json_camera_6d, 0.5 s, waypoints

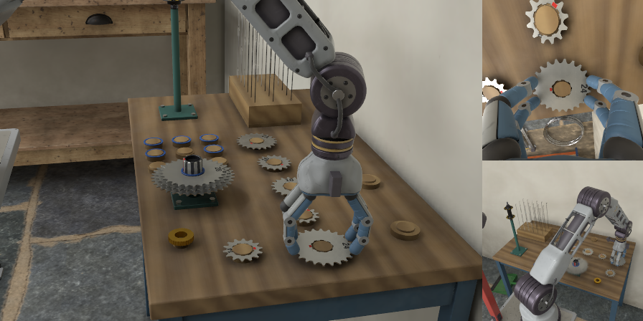R 129 123 908, -2 91 42, 100 0 4, 75, tips 19 -45 147, 18 45 147, -18 45 147, -18 -47 147. Base. Camera 519, 1 -91 -42
{"arm": {"position": [0.129, 0.123, 0.908], "rotation": [-0.038, -0.423, 0.905, 0.999, -0.002, 0.041], "gripper": 0.075, "thumb": [0.019, -0.045, 0.147], "index": [0.018, 0.045, 0.147], "middle": [-0.018, 0.045, 0.147], "ring": [-0.018, -0.047, 0.147]}, "base": [0.000, 0.000, 0.000]}

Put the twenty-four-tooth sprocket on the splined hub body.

{"arm": {"position": [0.013, 0.028, 0.968], "rotation": [-0.109, -0.458, 0.882, 0.994, -0.026, 0.110], "gripper": 0.060, "thumb": [0.019, -0.042, 0.147], "index": [0.018, 0.036, 0.147], "middle": [-0.018, 0.034, 0.147], "ring": [-0.018, -0.036, 0.146]}, "base": [0.000, 0.000, 0.000]}
